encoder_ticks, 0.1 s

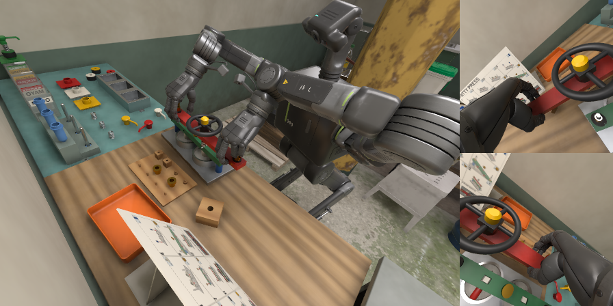R joints 121 50 -90 116 -98 76 -127, 494 -154 205, 0 0 -100, 96 27 0, 30, tips 15 24 124, 23 69 125, 5 69 126, -10 43 56, -22 42 51. L joints 139 27 -104 121 88 -87 107, 430 74 205, 0 0 -100, -96 -28 0, 30, tips 14 -24 124, 23 -69 125, 5 -69 125, -10 -42 56, -22 -42 51. Torso joints 190. Base. Camera 674 440 605, -41 -62 -67, -88 45 13
3426,2619,1022,3362,928,2911,598,30,15,24,124,23,69,125,5,69,126,-10,43,56,-22,42,51,3632,2359,867,3429,3048,1054,3262,30,14,-24,124,23,-69,125,5,-69,125,-10,-42,56,-22,-42,51,190,0,0,2048

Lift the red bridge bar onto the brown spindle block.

3398,2540,1004,3342,882,2889,653,15,19,58,111,22,50,120,5,52,119,-10,42,56,-21,41,51,3616,2440,825,3477,2995,1072,3244,15,18,-57,111,21,-53,120,5,-51,118,-10,-42,56,-22,-42,51,189,0,0,2048
